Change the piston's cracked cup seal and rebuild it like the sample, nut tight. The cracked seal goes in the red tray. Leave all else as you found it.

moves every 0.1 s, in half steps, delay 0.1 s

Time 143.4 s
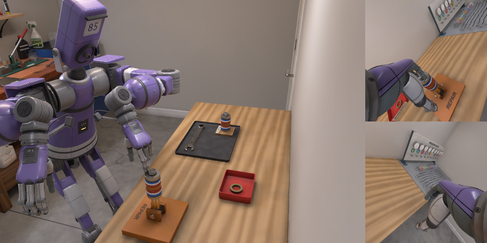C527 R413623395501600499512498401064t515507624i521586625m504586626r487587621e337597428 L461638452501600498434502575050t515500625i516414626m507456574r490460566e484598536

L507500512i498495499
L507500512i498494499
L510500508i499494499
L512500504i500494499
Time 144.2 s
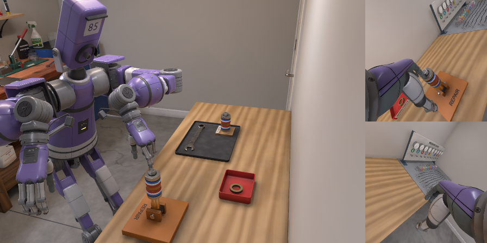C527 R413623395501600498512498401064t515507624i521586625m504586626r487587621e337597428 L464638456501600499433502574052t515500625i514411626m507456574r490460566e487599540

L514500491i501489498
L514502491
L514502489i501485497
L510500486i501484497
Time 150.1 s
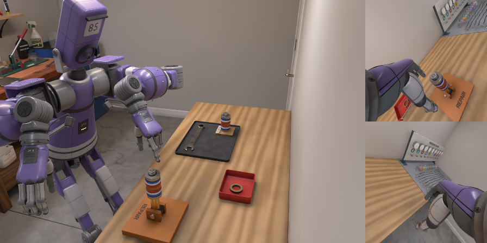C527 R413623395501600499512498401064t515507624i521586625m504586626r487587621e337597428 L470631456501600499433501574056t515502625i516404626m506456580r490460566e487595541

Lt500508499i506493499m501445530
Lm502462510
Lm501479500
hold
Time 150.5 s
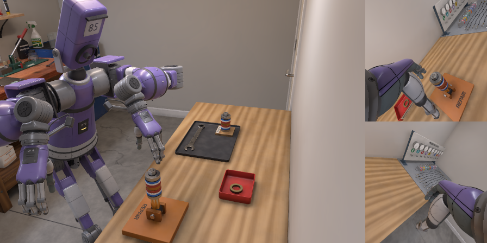C527 R413623395501600499512498401064t515507624i521586625m504586626r487587621e337597428 L470631456501600499433501574096t515511623i523394624m505407626r490460566e487595541

hold
Ri500501500
Rt500497501i499505501m500490497r500496500
Rt500490500i497512500m501470483r500478493
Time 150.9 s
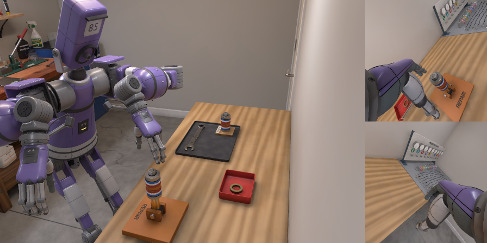C527 R413623395501600498512498401064t515507624i521586625m504586626r487587621e337597428 L470631456501600499433501574096t515512623i524394624m506394625r490460566e487595541

Rt500485499i495515499m501462465r502457471
Rt500485498i495513498m501473459r502461454
Ri497507498m501488472r503480456
hold
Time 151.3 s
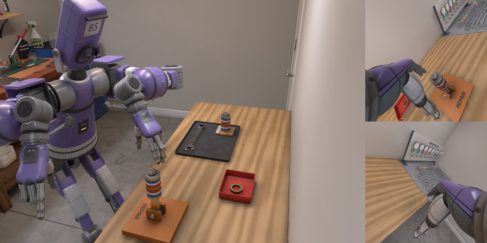C527 R413623395501600498512498401068t515492624i516603625m505547591r489544592e337597428 L470631456501600499433501574096t515512623i524394624m506394625r490460566e487595541

Rm501499493
Rr500500497
hold
B498501507
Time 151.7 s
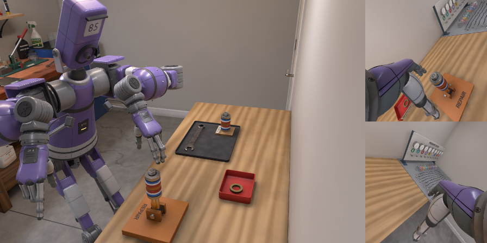C527 R413623395501600498512498401072t515488623i515605624m506544575r490540566e337597428 L470631456501600499433501574096t515512623i524394624m506394625r490460566e487595541

B495503521
B490506538
B486508552
B483509562
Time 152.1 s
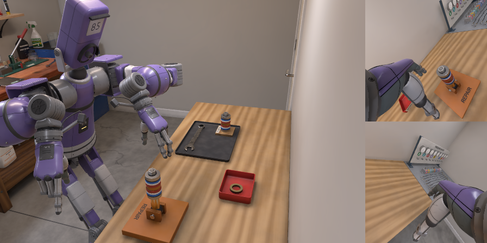C527 R424623401501600499520499402072t515488623i515605624m506544575r490540566e344597428 L476631466501600499428501569096t515512623i524394624m506394625r490460566e487595550

B483510567
B483510566
B485509559
B487507548
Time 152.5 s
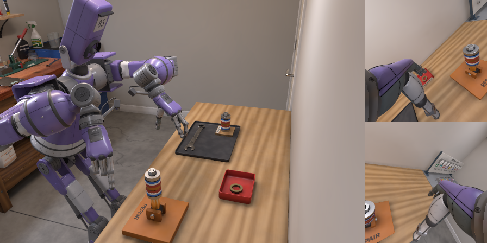C527 R449623422501600499539499408072t515488623i515605624m506544575r490540566e365597432 L487631496501600499415501553096t515512623i524394624m506394625r490460566e481595579

B491505534
B496502517
hold
L502502496500500500500
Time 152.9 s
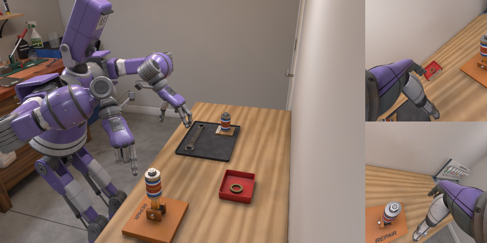C527 R458623432501600499546498411072t515488623i515605624m506544575r490540566e376597435 L489630509501600499411502546096t515512623i524394624m506394625r490460566e475596595

hold
hold
hold
hold
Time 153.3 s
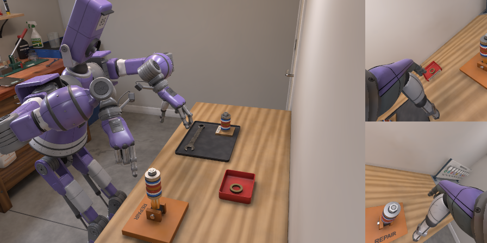C527 R458623431501600499546498411072t515488623i515605624m506544575r490540566e376597435 L489631508501600499411502546096t515512623i524394624m506394625r490460566e476596595

hold
hold
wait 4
R509504522502496499500t500504501i500496501 L509510525t500491502i500504501m500504500
R519506549502492499500t500509502i500491502 L520522554500498500500t500485502i500509501m500510500
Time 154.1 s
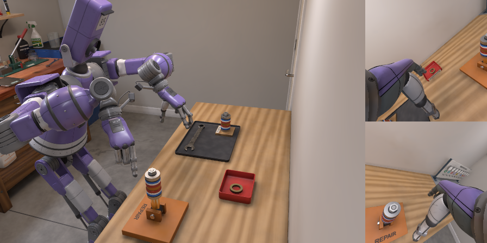C527 R458623432501600499546499411072t515488623i515605624m506544575r490540566e376597435 L490631509501600499411502546096t515512623i524394624m506394625r490460566e476596595

R529510576502488499500t500512501i500488501 L528534579498496501500t500484501i500512500m500512500
R534512592503486498500t500513500i500492499 L532538591t500489500i500509499m500512500
R536514595503484498500t500510500 L533540597498498501500t500490499i500509499m500512500e493524601
R537514597503484498500t500511500i500493499 L534540599498496501500i500512500m500512500e485520604
